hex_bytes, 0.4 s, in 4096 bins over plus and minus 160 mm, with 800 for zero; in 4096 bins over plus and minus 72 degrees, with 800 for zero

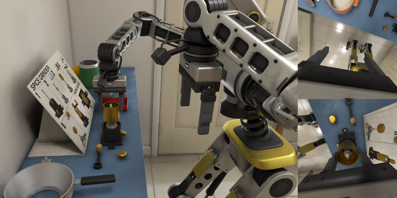R -126 454 859, 0 100 0, -100 0 -8, 58. L 101 269 495, 0 100 0, -17 0 99, 110. Base. Camera 589, 1 43 90, 100 -2 0

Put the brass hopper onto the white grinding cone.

7FE80286C8008008008F4800800800800800800000800800800
